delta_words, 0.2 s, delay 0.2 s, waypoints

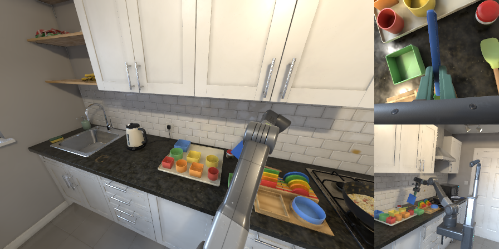R 428 477 678, -47 88 11, 55 19 81, 8. Base. Camera 691, 0 40 91, 100 0 0

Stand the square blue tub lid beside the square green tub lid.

R right 96 down 9 near 61 tipaway 1 ccw 14 tipright 19 close 8 B500500500
